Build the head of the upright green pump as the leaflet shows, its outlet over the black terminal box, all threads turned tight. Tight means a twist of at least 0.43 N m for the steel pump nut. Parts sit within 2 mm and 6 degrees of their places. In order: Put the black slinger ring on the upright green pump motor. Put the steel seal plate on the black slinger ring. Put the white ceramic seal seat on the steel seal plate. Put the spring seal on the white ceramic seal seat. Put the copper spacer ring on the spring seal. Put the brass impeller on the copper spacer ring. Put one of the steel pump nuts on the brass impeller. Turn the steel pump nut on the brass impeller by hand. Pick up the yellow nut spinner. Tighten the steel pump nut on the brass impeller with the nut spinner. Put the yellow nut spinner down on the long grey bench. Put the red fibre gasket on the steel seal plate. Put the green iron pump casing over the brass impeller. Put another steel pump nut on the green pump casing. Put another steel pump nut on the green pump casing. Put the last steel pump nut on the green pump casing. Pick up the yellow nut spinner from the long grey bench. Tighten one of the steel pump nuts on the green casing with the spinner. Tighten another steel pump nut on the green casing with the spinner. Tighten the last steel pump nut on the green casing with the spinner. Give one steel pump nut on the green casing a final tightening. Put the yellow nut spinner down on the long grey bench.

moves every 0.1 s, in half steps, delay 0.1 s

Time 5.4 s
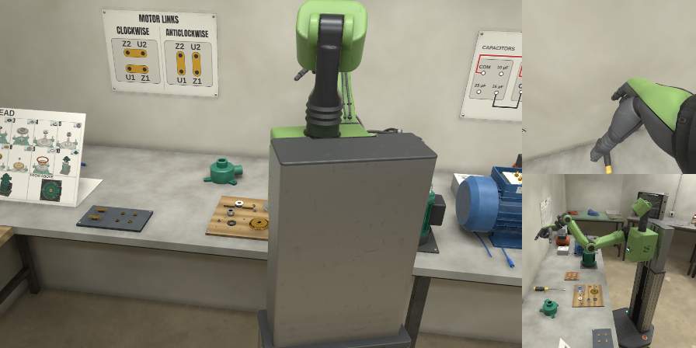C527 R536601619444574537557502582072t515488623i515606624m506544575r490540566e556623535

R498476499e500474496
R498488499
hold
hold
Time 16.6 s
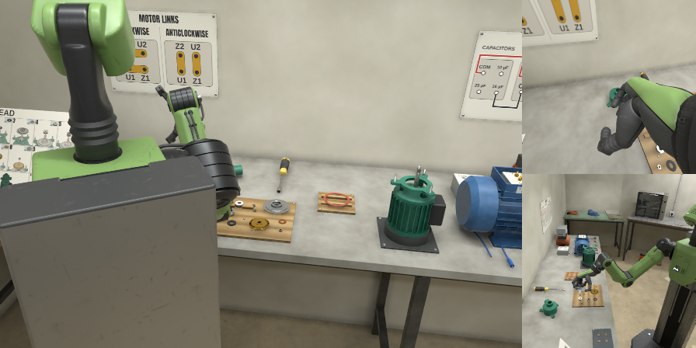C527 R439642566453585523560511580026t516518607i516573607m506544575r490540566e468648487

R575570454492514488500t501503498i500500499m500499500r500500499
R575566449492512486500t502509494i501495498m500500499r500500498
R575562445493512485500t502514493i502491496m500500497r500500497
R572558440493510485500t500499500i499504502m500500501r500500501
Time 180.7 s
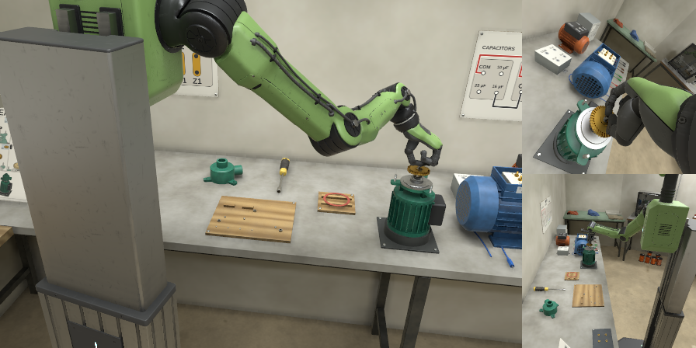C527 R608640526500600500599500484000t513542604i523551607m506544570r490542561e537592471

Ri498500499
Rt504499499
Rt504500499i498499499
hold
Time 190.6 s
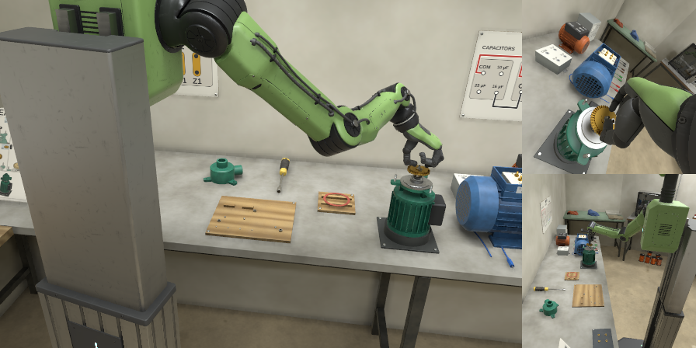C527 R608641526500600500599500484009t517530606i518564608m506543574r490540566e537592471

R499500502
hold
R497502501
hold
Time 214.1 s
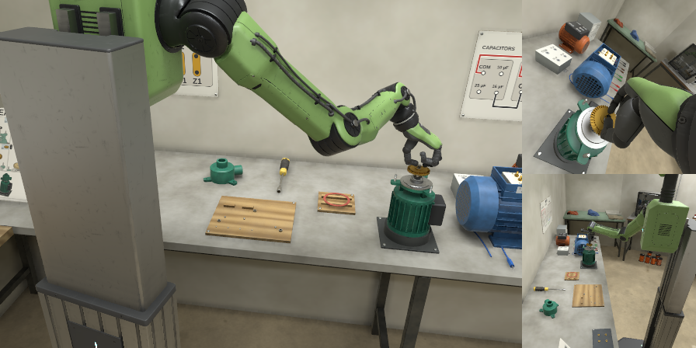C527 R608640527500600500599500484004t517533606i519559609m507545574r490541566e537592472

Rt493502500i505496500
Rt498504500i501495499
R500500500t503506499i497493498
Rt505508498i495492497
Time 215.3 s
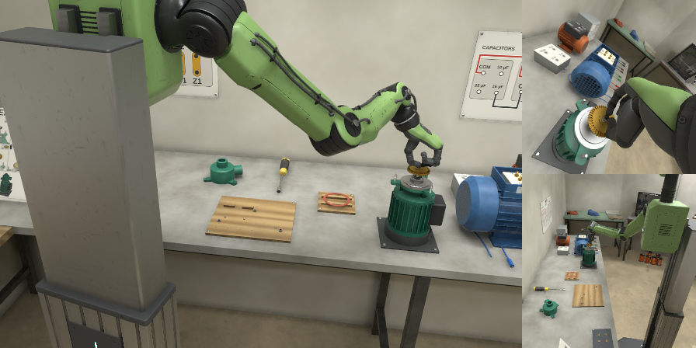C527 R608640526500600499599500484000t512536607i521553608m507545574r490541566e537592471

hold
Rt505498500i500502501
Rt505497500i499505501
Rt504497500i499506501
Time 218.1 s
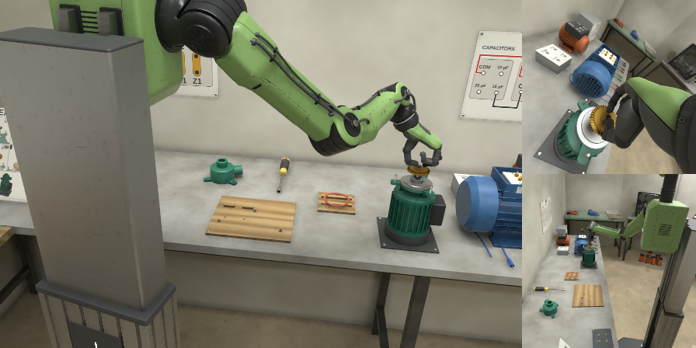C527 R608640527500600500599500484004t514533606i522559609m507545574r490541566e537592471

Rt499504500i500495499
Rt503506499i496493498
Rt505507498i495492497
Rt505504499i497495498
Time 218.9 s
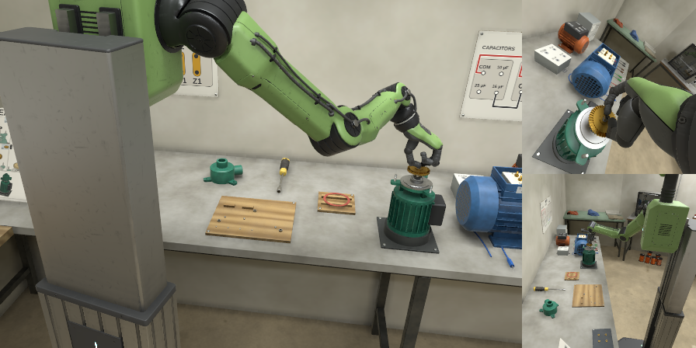C527 R608640526500600499599500484000t511537607i524553609m507545574r490541566e537592471

Rt507504497i497496497
Rt507504497
Rt507504497i499496497
hold
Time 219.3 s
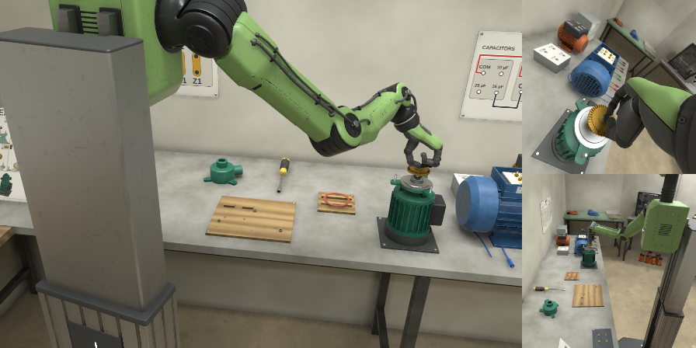C527 R608640525500600499599500484000t513537606i520553609m507545574r490541566e537592471

Rt505498500i499503500
R499498508t505497499i499506500
Rt503497499
R501500503t498498500i502503500
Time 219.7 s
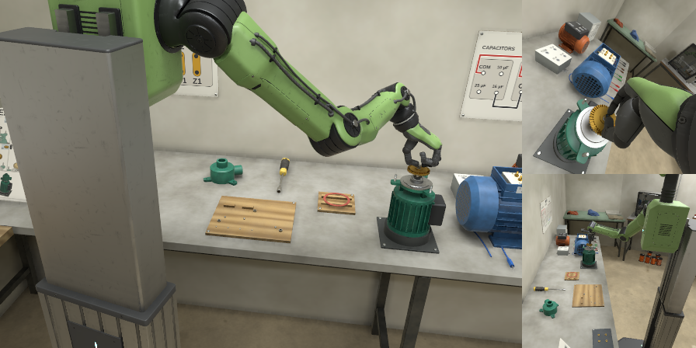C527 R608640527500600500599500484002t518534606i519557608m507545574r490541566e537592471

R501500498t493500500i506500500
Rt491501500i508497500
Rt492502500
R500500500t497503501i502495500
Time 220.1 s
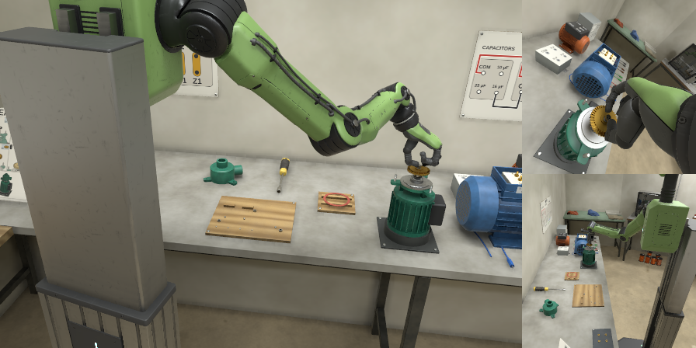C527 R608640527500600500599500484003t510533606i526557608m507545574r490541566e537592472

R500500500t503506500i498494499
Rt506508499i496492498
Rt506505499i496494498
Rt505504498
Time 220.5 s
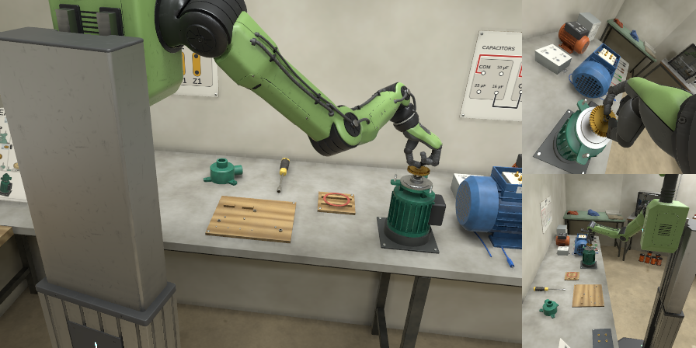C527 R608640526500600500599500484000t510537607i525552609m507545574r490541566e537592471

hold
Rt505505497i497495496
Rt506505497
Ri496496497
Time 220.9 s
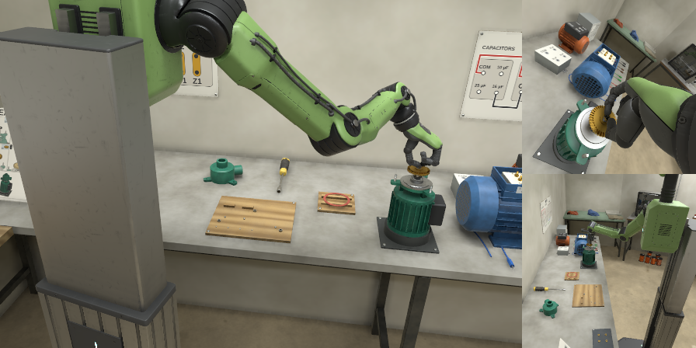C527 R608640526500600499599500484000t512535607i523553609m507545574r490541566e537592471

Rt506506497
R499502502t506506496
hold
Rt502500499i499501500
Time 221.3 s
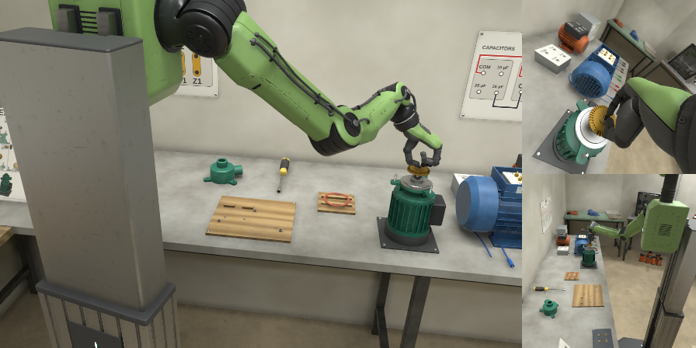C527 R608640526500600500599500484000t516534607i519554609m507545574r490541566e537592471

R499502502t502499499i499504500
Rt502498499i499506500
Rt499498499i501504500
Rt495500500i505501500
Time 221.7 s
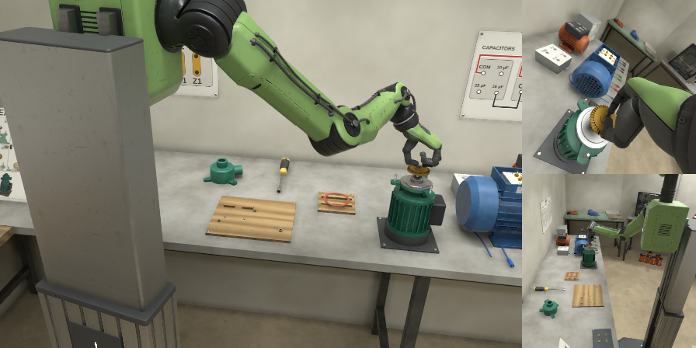C527 R608640527500600500599500484004t518533606i518558609m507545574r490541566e537592471

Rt492501500i508498500
R501498498t491502500i507496500
Rt495503500
R500500500t500505500i499494499
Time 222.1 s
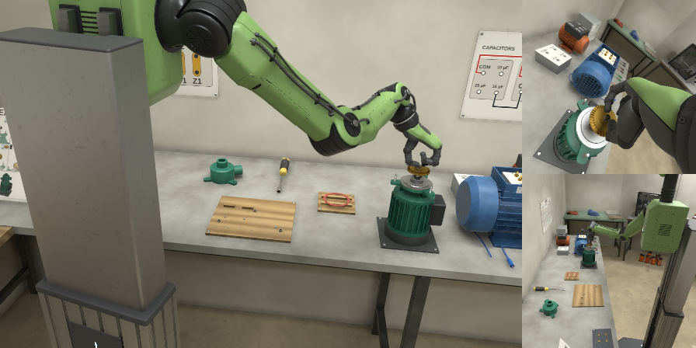C527 R608640526500600499599500484001t508534606i527556609m507545574r490541566e537592471

Rt505507499i496493498
Rt505507498i495492497
Rt505504499i496495498
hold
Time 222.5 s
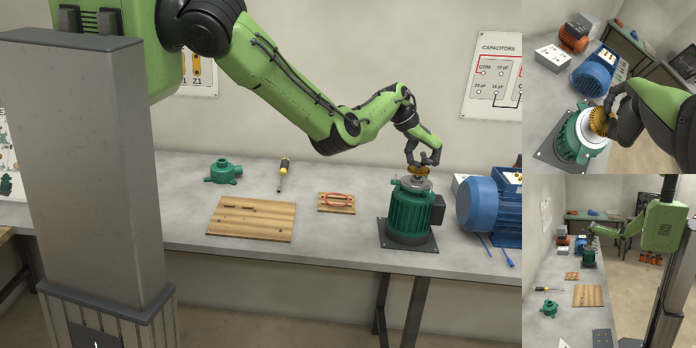C527 R608640526500600500599500484000t510538607i524553609m507545574r490541566e537592471

Rt506504498i497495497
hold
Rt507504497i498495496
Rt507504497i498496497
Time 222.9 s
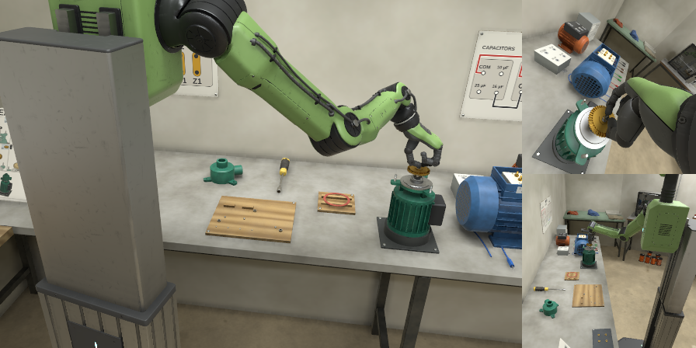C527 R608640526500600499599500484000t511537607i522553609m507545574r490541566e537592471

Rt507504497
R498500506t507504497
hold
Rt505498500i499503501
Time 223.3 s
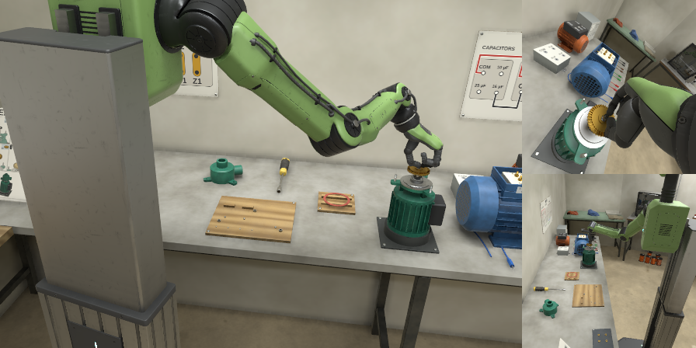C527 R608640525500600499599500484000t513536606i520553608m507545574r490541566e537592471

Rt505496500i498506501
Rt504497500i499506501
Rt498498500i502503500
Rt493500500i507500500
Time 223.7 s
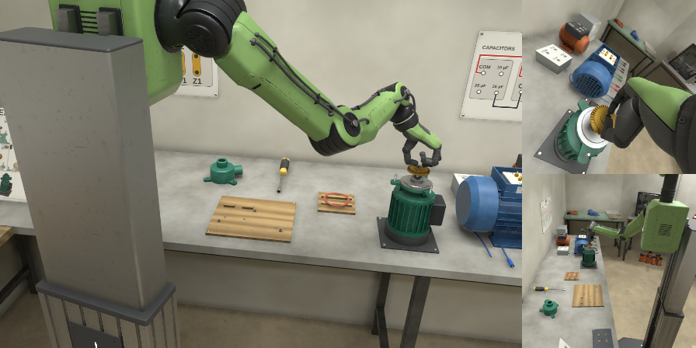C527 R608640527500600500599500484004t518533606i519558609m507545574r490541566e537592472

R501500496t490502500i508497500
Rt493503500i505496500
Rt498504500i501495499
Rt503506499i497493498
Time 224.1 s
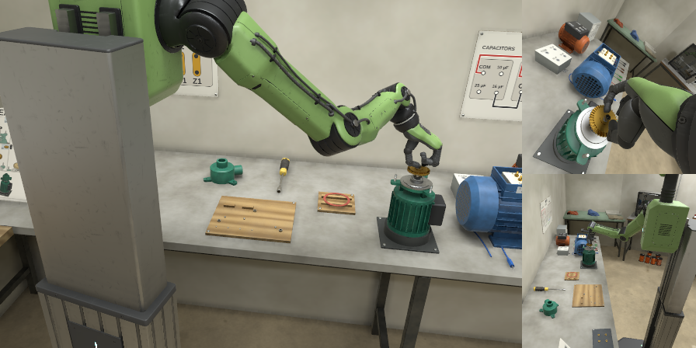C527 R608640526500600500599500484001t508535606i527555609m507545574r490541566e537592472

Rt506507498i496492497
Rt506505499
Ri497496497
Rt506504498i496496497
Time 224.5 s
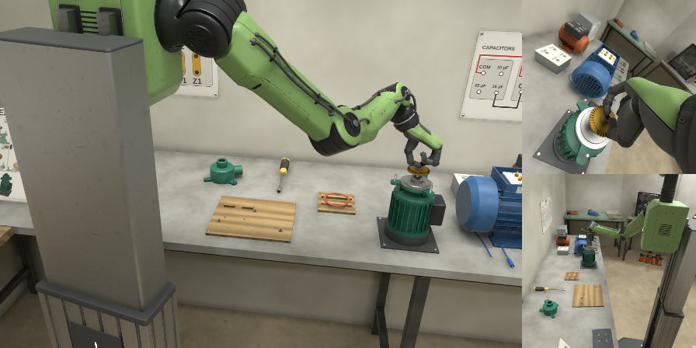C527 R608640526500600500599500484000t510537607i526551609m507545574r490541566e537592471

Rt506504497
R499500502t506505497i496496497
Rt506505497
Rt506506496
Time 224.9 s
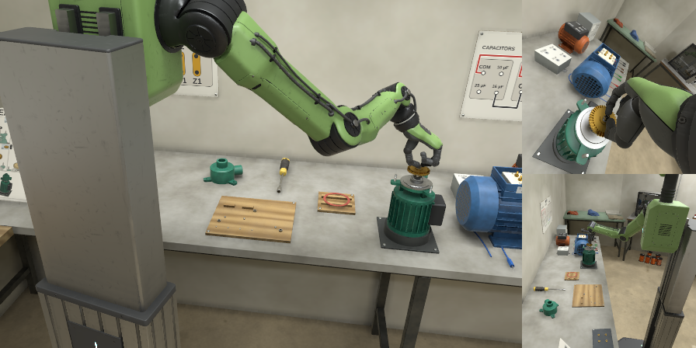C527 R608640526500600500599500484000t513535608i521553609m507545574r490541566e537592471

Rt506506496i499495497
hold
Rt502500499i499501499
Rt502499499i499504499
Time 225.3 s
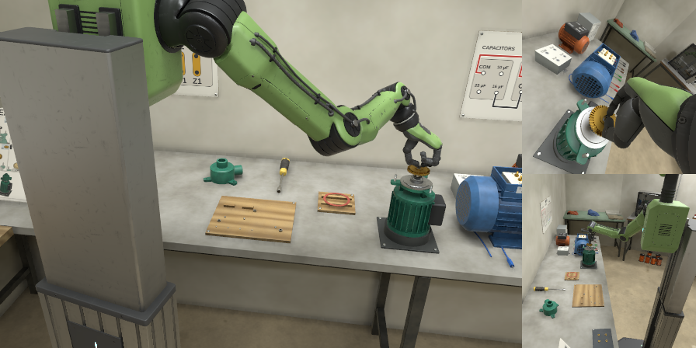C527 R608640526500600500599500484000t517534607i519554609m507545574r490541566e537592471

Rt501498499i499505499
Rt498498499i501504500
Rt494500500i505501500
R499500497t491501500i508498500
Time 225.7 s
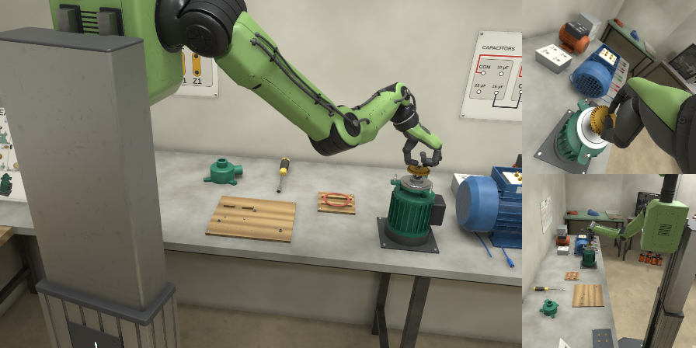C527 R608640527500600500599500484004t515532606i520559608m507545574r490541566e537592472

Rt492502500i507496500
Rt496503500i503495500
Rt502505500i499494499
Rt505507499i496493498
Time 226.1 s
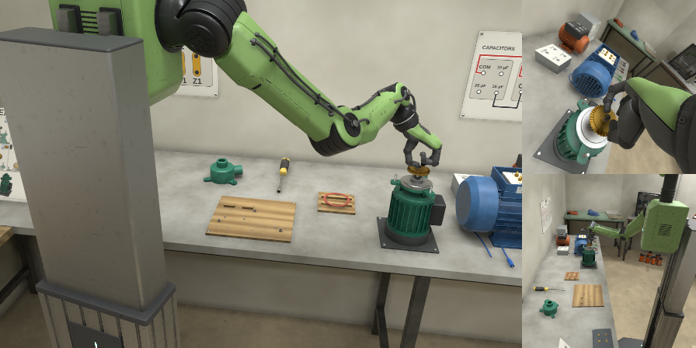C527 R608640526500600500599500484000t508535606i527554608m507545574r490541566e537592471

Rt506506499i496494498
R500500500
Rt505504498
Rt505504497i496495496
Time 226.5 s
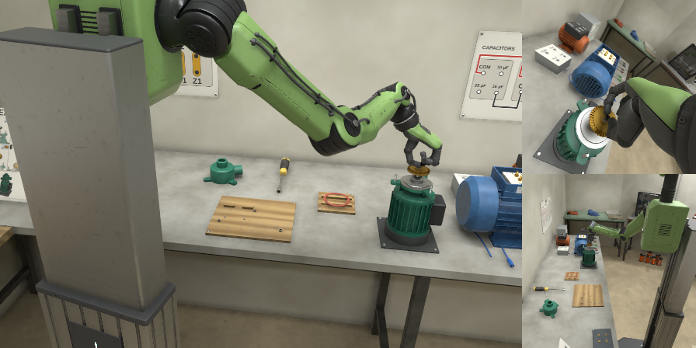C527 R608640526500600500599500484000t511537607i525553609m507545574r490541566e537592471

R500502500t506504497
R499502502t506505497
Rt506506497i498495496
Rt505506497i498495497
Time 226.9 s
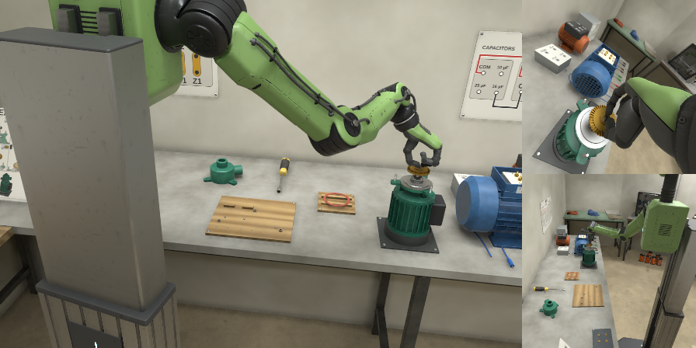C527 R608640526500600500599500484000t514535607i521554609m507545574r490541566e537592471

Rt505506497
Rt503500500i499500500
Rt502499499i499503500
Rt502498499i499505500
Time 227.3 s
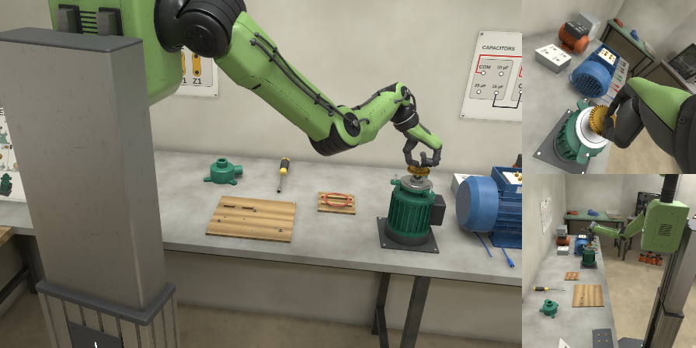C527 R608640526500600500599500484000t516534607i519554609m507545574r490541566e537592471

Rt500498499i501504499
Rt496499500i504502500
R499498497t492501500i507499500
Rt491502500i508497500
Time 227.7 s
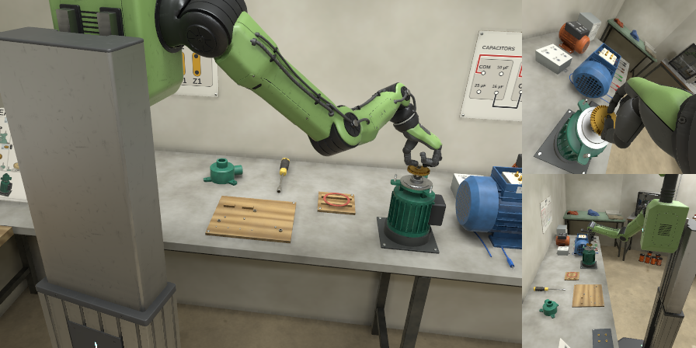C527 R608641527500600500599500484004t515532606i521559609m507545574r490541566e537592472

Rt494503500i505496500
Rt499504500i500495499
Rt504506499i496493498
R500500500t506507498i495492497
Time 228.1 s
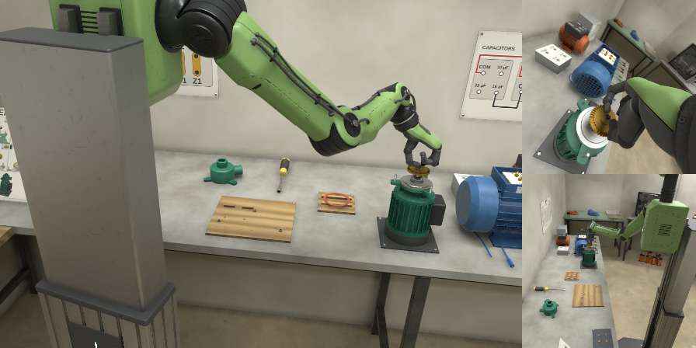C527 R608640526500600500599500484000t508536606i526554608m507545574r490541566e537592471

Rt505504499i496495498
hold
Rt505504498
Rt506504498
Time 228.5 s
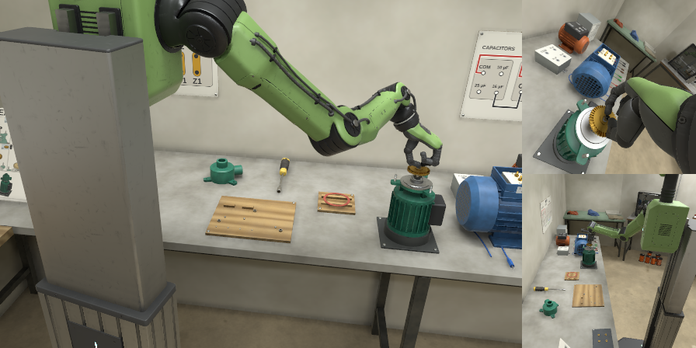C527 R608640526500600500599500484000t511537607i523553609m507545574r490541566e537592471

Rt506505497i497495496
Rt507505497
hold
Rt505506497i500495497
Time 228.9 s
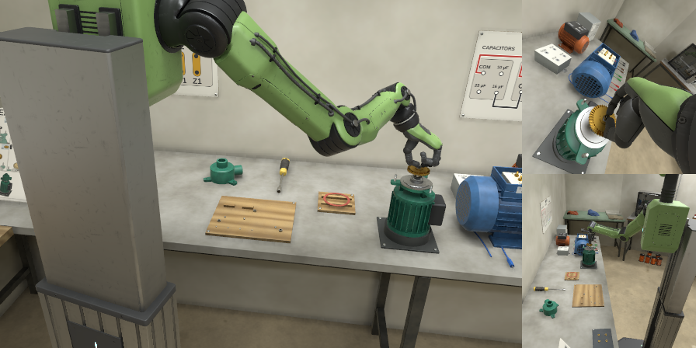C527 R608640526500600499599500484000t515535607i520554609m507545574r490541566e537592471

hold
Rt502500499i499502500
Rt502498499i499505500
hold
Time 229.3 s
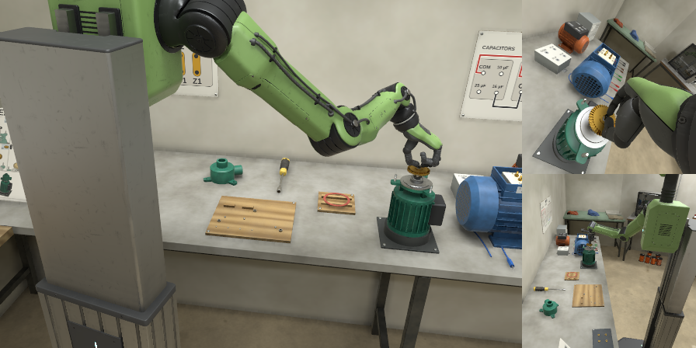C527 R608640526500600500599500484000t517534607i519555609m507545574r490541566e537592471

Rt498498500i502503500
Rt494500500i506500500
Rt491501500i508497500
Rt492502500
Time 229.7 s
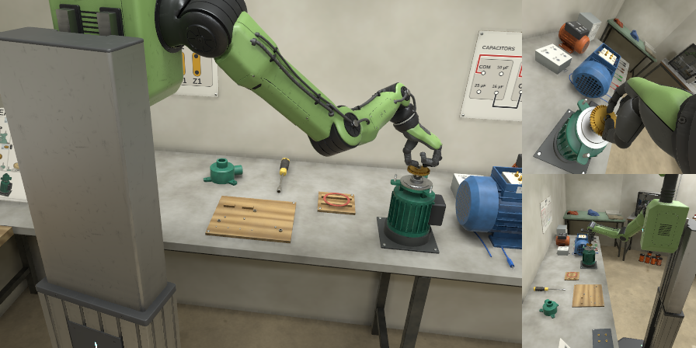C527 R608640526500600500599500484004t513533606i523558609m507545574r490541566e537592471

R500500500t497503500i502495499
Rt502506499i498494498
Rt505508498i495492497
Rt506505499
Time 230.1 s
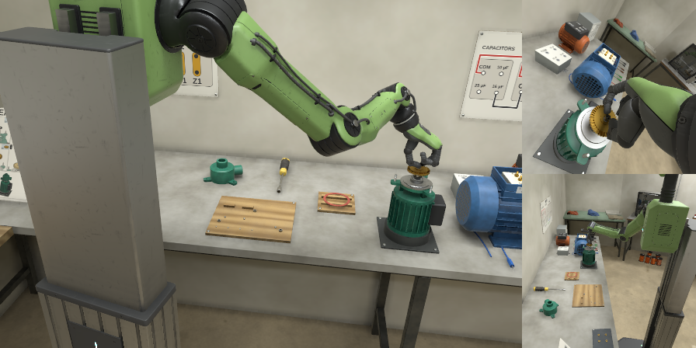C527 R608640526500600500599500484000t509537606i526552608m507545574r490541566e537592471

Ri497495498
hold
Rt505504498i497495497
Rt506504497
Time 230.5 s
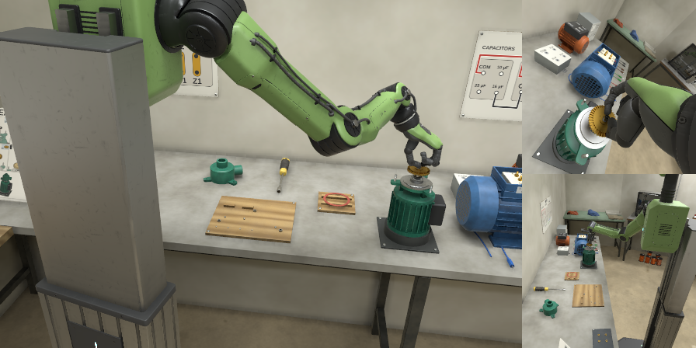C527 R608640526500600500599500484000t511537607i524553609m507545574r490541566e537592471

Rt507504497i497495497
Rt507504497i498495497
R498500506t507505497
Ri499496498
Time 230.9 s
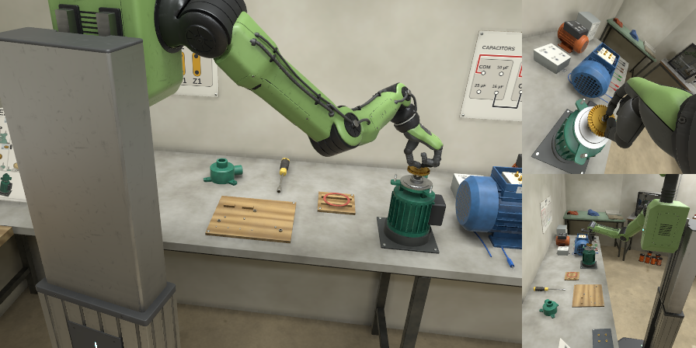C527 R608640525500600499599500484000t513536606i520553608m507545574r490541566e537592471

Rt505498500i499502501
Ri499505500
Rt504497499i499506500
Rt500498499i501504500
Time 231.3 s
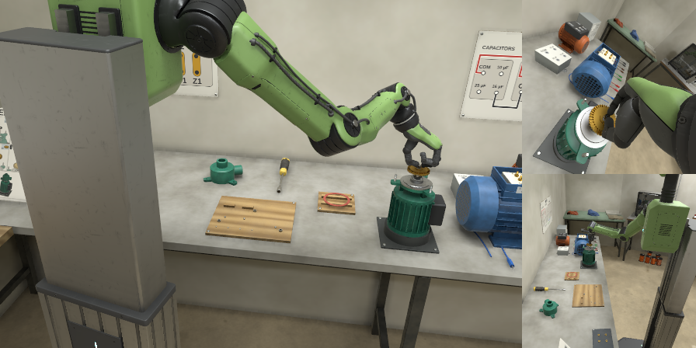C527 R608640526500600500599500484001t517534607i519556608m507545574r490541566e537592471

R501500498t495499500i504501500
Rt492501500i508498500
Rt491502500i507497500
Rt495503500i504496500
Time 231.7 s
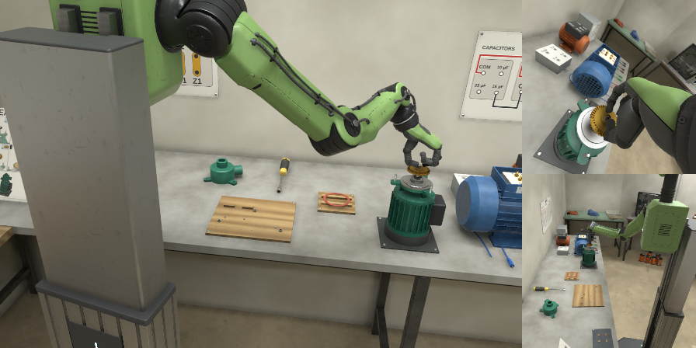C527 R608640526500600500599500484002t510534606i526557609m507545574r490541566e537592471

R500500500t500505500i499495499
Rt505507499i496493498
Rt506507498i496493497
Rt505504499i497495498
